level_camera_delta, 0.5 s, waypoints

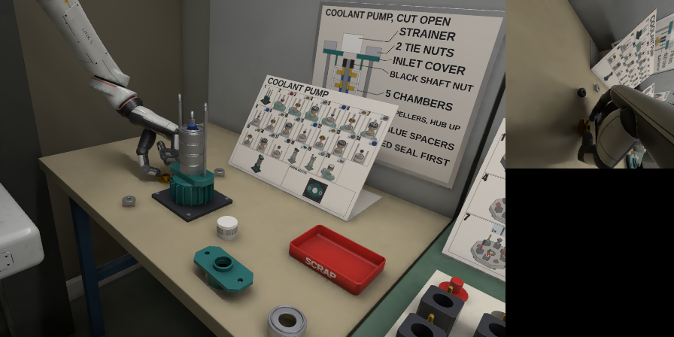R -206 444 884, 12 88 -45, 97 -1 25, 14, tips 24 41 155, 25 91 157, 9 62 105, -14 57 94, -30 55 84. Base. Camera 457, 3 41 91, 100 -7 0

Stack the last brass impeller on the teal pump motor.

R500500500500500500489t500506500i501490500m500500500r500500500l500500500 B500500500
